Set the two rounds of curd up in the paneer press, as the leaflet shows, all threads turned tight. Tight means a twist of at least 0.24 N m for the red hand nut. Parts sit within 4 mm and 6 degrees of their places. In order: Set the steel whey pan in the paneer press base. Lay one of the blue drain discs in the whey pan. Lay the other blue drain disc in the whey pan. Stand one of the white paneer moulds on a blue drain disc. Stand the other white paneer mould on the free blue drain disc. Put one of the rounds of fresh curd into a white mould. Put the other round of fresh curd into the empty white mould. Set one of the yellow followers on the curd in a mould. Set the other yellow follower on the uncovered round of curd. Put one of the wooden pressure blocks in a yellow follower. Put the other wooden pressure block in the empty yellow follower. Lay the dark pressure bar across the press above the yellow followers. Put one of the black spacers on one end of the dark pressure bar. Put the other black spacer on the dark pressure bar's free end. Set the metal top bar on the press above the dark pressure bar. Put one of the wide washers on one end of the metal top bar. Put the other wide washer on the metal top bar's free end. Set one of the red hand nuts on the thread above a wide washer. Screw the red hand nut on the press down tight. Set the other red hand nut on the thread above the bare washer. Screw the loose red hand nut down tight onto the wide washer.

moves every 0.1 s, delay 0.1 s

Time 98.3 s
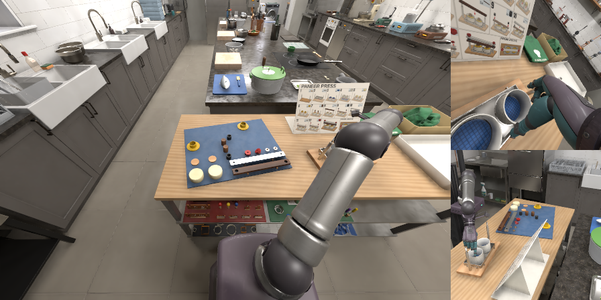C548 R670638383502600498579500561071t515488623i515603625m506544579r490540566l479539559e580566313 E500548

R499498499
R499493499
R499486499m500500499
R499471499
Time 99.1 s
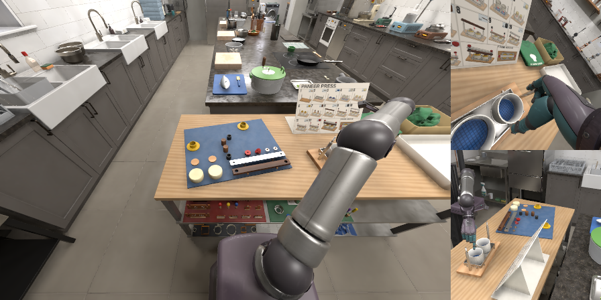C548 R669624383502600498578500562059t515495625i515596627m506543575r490540566l479539559e579563311 E500548

R446463491500490500500t500503500
R435480489500489500500
R430493488500489500500i500504498
R427503488500489501500i500504498
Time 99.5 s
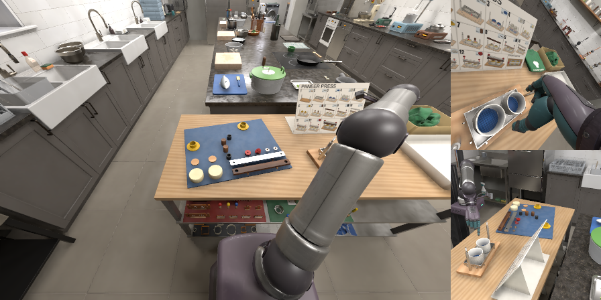C548 R653613380502600498572499570054t515499625i515593627m506543574r490540566l479539559e569551304 E500548

R427509487500489501500t500501500i500506498
R427511487500488501500t500507501i500501500m500500498r500500499l500500499
R428512487500488501500t500500499i500504498m499500500r500500501l500500501
R428513488500488501500t500498499i500504498m500500501
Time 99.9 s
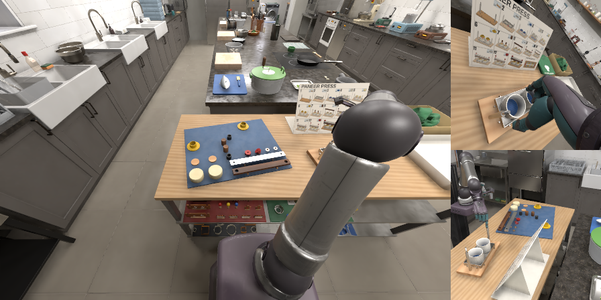C548 R630615377502600499563499578051t515503625i515593627m506543573r490540565l479539559e556541293 E500548

R428513488500488501500m500500501
R428513487500488500500
R428513487500488500500r500500499
R428513487500487501500i500505498
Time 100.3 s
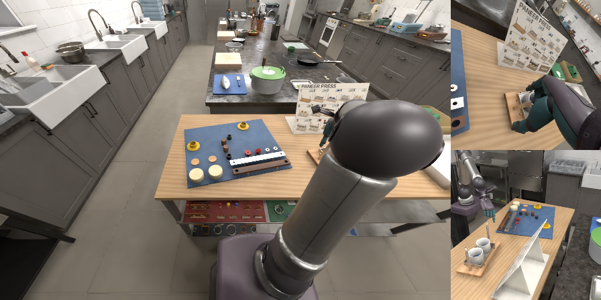C548 R607620373502600499552499586054t515499624i515593627m506543575r490540567l478539560e547535283 E500548

R429513487499487501500t500507501i500501500m500500499l500500499
R429513487499487501500t500500501i500506498m500501500
R429513488500487501500t500499500i500504498m500501500
R428513488500487501500i500503498m500500501l501500500
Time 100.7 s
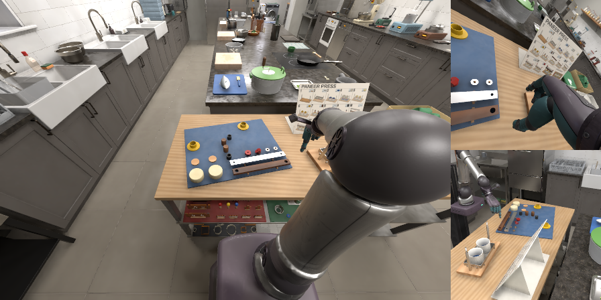C548 R587623370502600499541500591052t515502625i515594627m506544574r490540566l478539559e541532274 E500548

R428513488500487501500m500499500
R429513487500487500500
R429513487500488500500
R429513487500488501500t500503501i500505499
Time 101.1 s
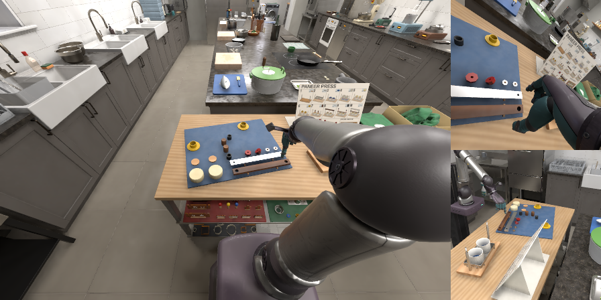C548 R564628366501600500528500596054t515500624i515593627m506543574r490540566l479539559e538531266 E500548

R429513488500488501500t500511501i500498500m500500498r500500498l500500499
R429513488500488501500t500518500i500489501m500500497r500500497l500500497
R429513488500488501500t500517500i500486502m500500497r500500497
R429513487500488501500t500489499i500505498m500500502r500500502l500500502
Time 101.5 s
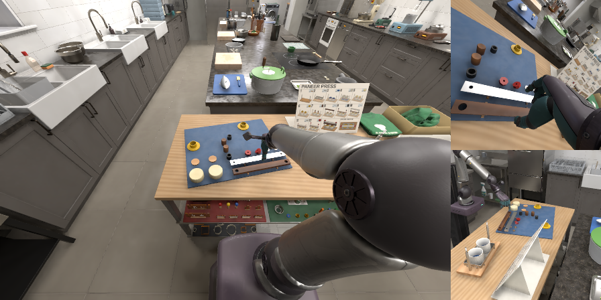C548 R539632362501600500513500599037t515514625i515587628m506543572r490540563l479539557e537531262 E500548

R429513487500489501500i500509497r500500502l500500502
R428513488500489501500r500500502
R429514488500490501500r500500501l500500501
R429515488500490500500
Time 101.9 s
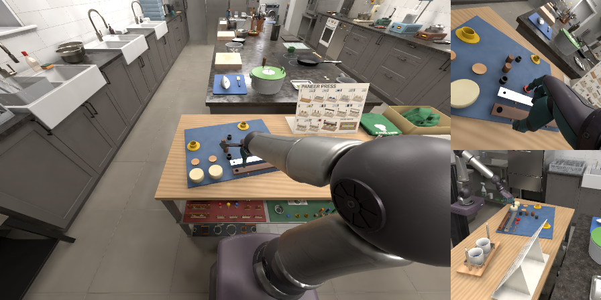C548 R516637359501600500501500600053t515500624i515593625m506543574r490540565l478539559e536531262 E500548

R430516488500490501500
R435519488500491501500
R442522489500492501500
R458523492500494501500
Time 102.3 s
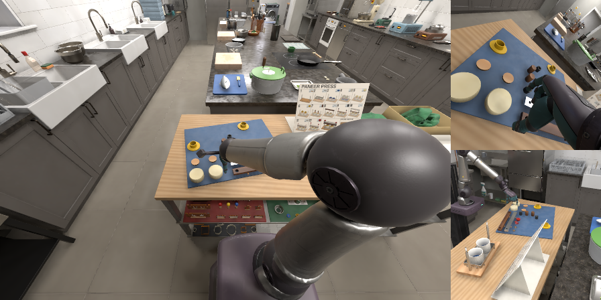C548 R497641355501600500491500600054t515499624i515594625m506543574r490540566l478539560e533532269 E500548

R474521495
R488514497
hold
R500502499
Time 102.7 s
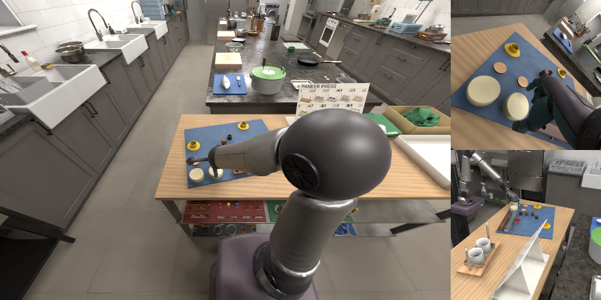C548 R486649353500600500486500599054t515499624i515594625m506543574r490540566l478539560e527533275 E500548

hold
hold
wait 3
R503500500
hold
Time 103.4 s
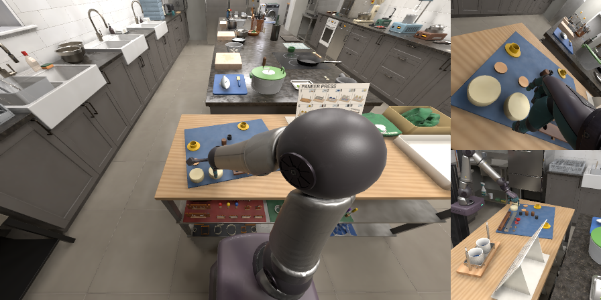C548 R486649353500600500486500599054t515499624i515594625m506543574r490540566l478539560e526533276 E500548

hold
hold
hold
R502502500501500500500
R501507500
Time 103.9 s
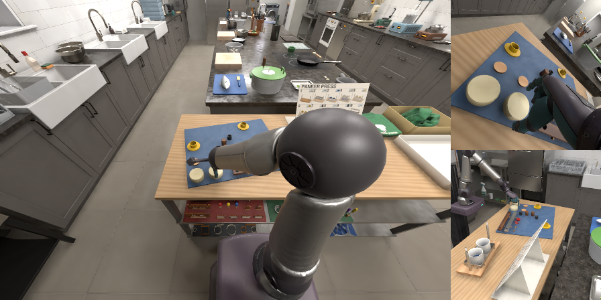C548 R486649354500600500486500599054t515499624i515594625m506543574r490540566l478539560e526533276 E500548

R501513500
R501518500
R501518500
R501515500t500506500i500494500
